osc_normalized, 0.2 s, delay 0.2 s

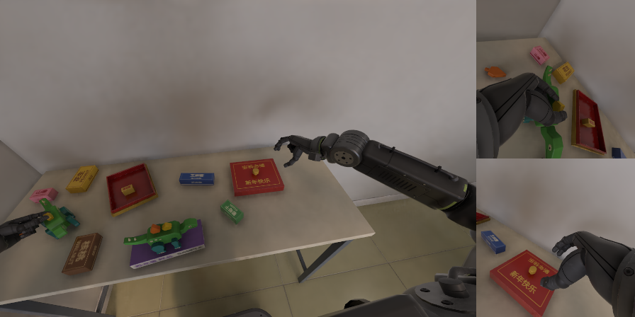R 513 -250 188, 21 42 -88, 95 12 29, 53, tips 12 6 105, 20 72 106, 6 72 105, -8 34 55, -18 33 50. L 508 500 93, 52 -82 -23, -71 -57 41, 14, tips 13 -21 104, 13 -58 105, 6 -36 60, -8 -34 54, -18 -32 48. Base. Camera 133 -17 586, 70 -15 -70, -21 -98 0

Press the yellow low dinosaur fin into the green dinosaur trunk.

[0.000, 0.000, 0.000, 0.000, 0.000, 0.000, -0.30, 0.000, 0.000, 0.000, 0.000, 0.000, 0.000, 0.000, 0.000, 0.000, 0.000, 0.000, 0.000, 0.000, 0.000, 0.000, 0.002, -0.002, 0.005, 0.113, -0.163, 0.017, 0.64, 0.000, 0.000, 0.000, 0.000, 0.000, 0.000, 0.000, 0.000, 0.000, 0.001, 0.003, 0.006, -0.001, -0.003, 0.006, 0.000, 0.000, 0.000]
